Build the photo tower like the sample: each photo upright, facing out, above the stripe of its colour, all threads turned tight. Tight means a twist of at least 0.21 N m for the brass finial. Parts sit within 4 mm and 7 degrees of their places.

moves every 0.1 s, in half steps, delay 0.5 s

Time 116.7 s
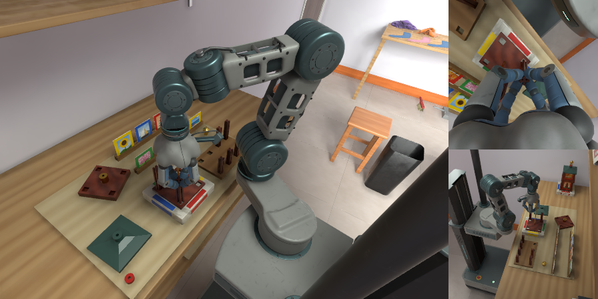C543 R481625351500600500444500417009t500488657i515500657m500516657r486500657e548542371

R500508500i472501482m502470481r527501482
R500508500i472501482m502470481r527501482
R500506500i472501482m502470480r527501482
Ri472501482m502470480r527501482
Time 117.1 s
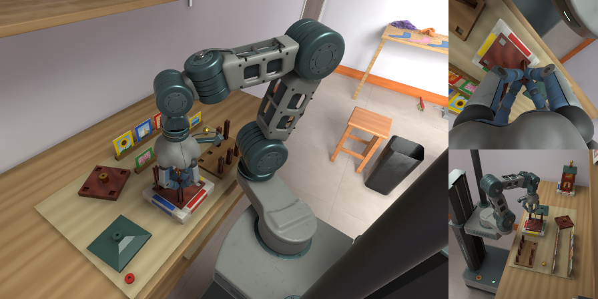C543 R481626352500600500444500417009t500488657i515500657m500516657r486500657e548542371

Ri472501482m502470480r527501482
Ri472501482m502470480r527501482
Rt501518490i472501482m502470480r527501482
Rt500513493i480501488m501478487r520501488
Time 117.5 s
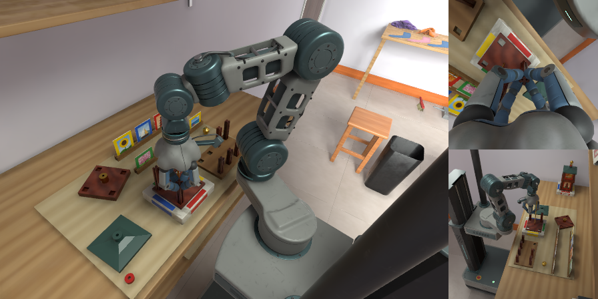C543 R481628352500600500444500417009t500488657i515500657m500516657r486500657e547542371

Rt500504498i494500497m500493497r506500497
Rt500499500i501500500m500501500r499500500
Rt500497500i503500500m500503500r497500500
Rt500494500i505500500m500505500r495500500
Rt500488500i510500500m500510500r489500500
Ri508500500m500508500r491500500
Rt500494500i504500500m500503500r495500500
Rm500499500
hold
R500496500
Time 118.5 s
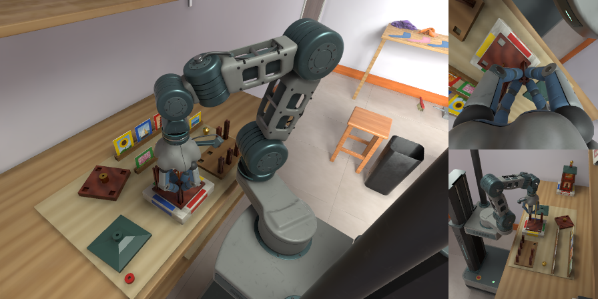C543 R481628352500600500444500417022t500481657i520500657m500522658r480500657e547542371

R500480500
R502464499
R509458494
R520458492
R539460491
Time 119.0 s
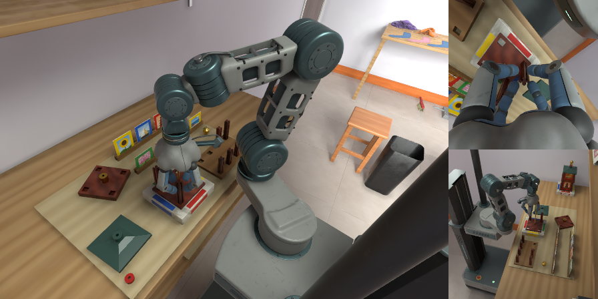C543 R481628352500600500444500417031t500475658i525500657m500525658r475500657e547542371

R558464494
R566470510
R563474533
R555482558
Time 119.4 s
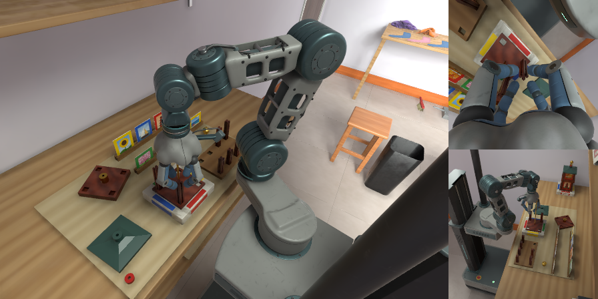C543 R483620351500600500444500417031t500475658i524500657m500525658r475500657e551543372

R548490578
R539498592
R529504600
R520510604
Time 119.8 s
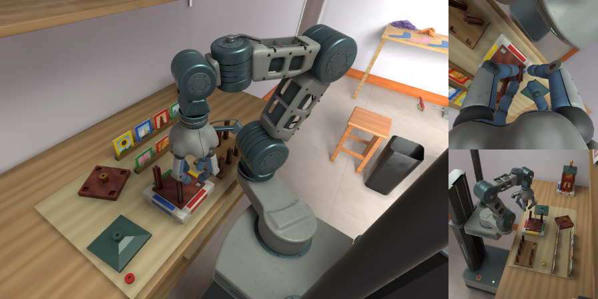C543 R494614352499600500444500417031t500475657i524500657m500525658r475500657e564548378

R514516606
R510522608
R508528607
R505532605
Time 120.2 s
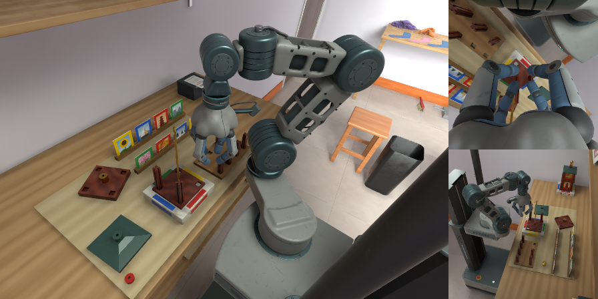C543 R503612368500600499444499417031t500475658i524500657m500525658r475500657e576548369

R502536603
R500540597
R500540586
R498538572
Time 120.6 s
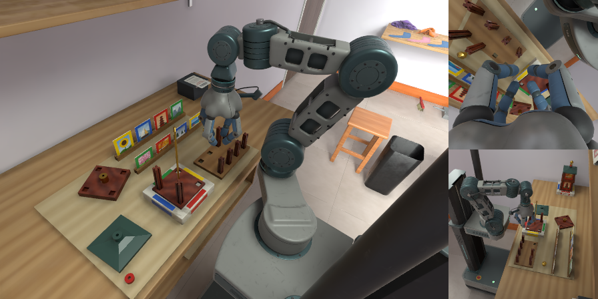C543 R507616390500600499444499417031t500475658i524500657m500525658r475500657e571544362

R499532556
R497528540
R498524527
R497526514
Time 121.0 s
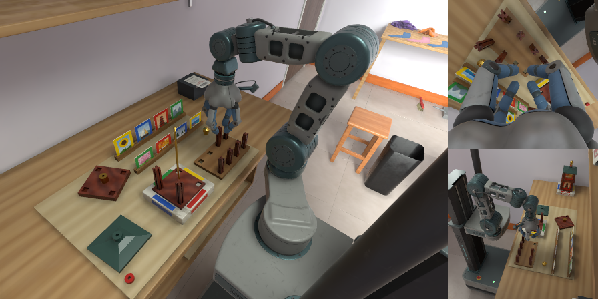C543 R508623411500600498444499417031t500475657i524500657m500525658r475500657e560541368

R498530507
R500530500
R500524500
R500512500
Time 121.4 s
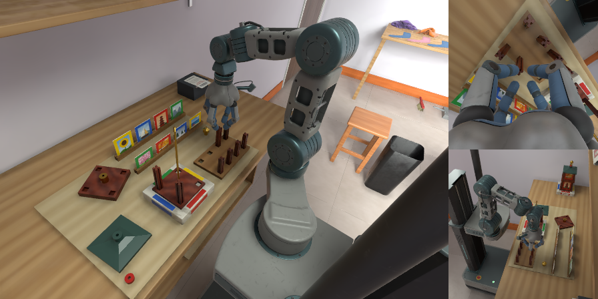C543 R508630422500600499444499417031t500475657i524500657m500525658r475500657e555541374

hold
hold
Rt500505500i496500500m500495500r504500500
hold
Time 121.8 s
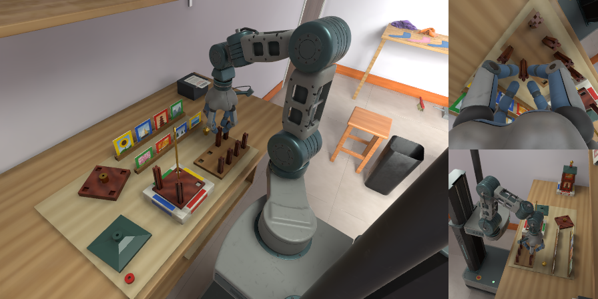C543 R507636423500600500444500417031t500475657i524500657m500525658r475500657e553541376

Rt500505500i496500500m500495500
Rt500505500i496500500m500495500r504500500
Rt500505500i496500500m500495500r504500500
Rt500505500i496500500m500495500
Rt500505500i496500500m500495500r504500500
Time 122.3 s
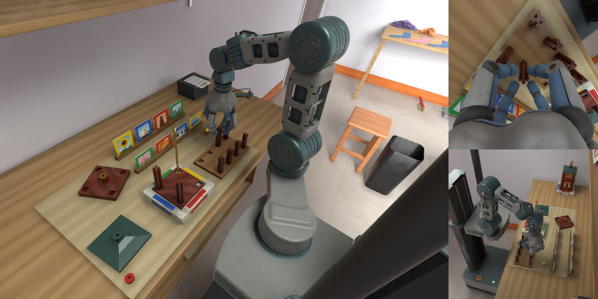C543 R508637423500600500444500417027t500477658i523500657m500523658r476500657e553541376

Rt500500499i495500500m500499499r504500500
Rt500500499i501500500r504500500
Rm500500499r504500500
Rt500506498i492500496m500491496r505500497
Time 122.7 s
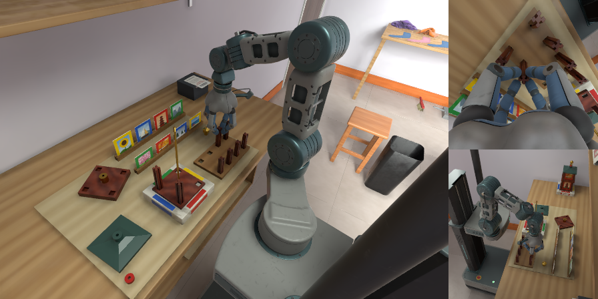C543 R508637423500600500444500417015t500483658i518500657m500517658r481500657e553541376

Rt500513494i481500490m500481490r515500491
R500498500t500515492i476500487m500477487r519500488
R500486500i478500488m500478488
R499474498i479500488
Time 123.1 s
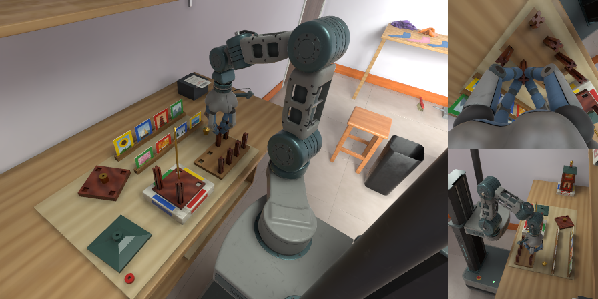C543 R508636423500600500444500417014t500484657i517500658m500517658r484500657e553541376

R498476494t500513493
R491482488
R479486474
R466484458
